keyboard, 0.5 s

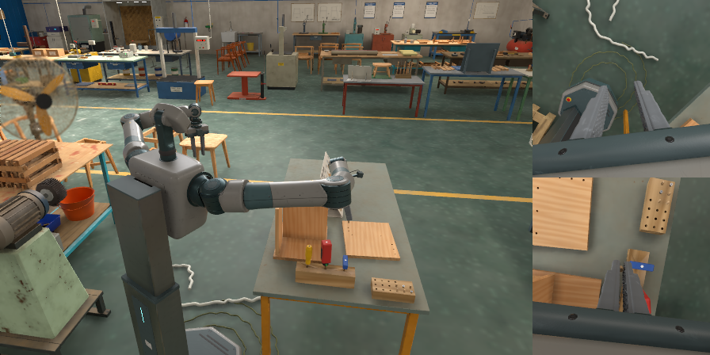R 366 895 1424, 26 96 -4, -15 0 -99, 6. L -400 804 1976, 0 100 0, 81 0 59, 42. Base. Camera 1220, -1 44 90, 100 1 0

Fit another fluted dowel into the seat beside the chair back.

R> a72 r37 w83 x6
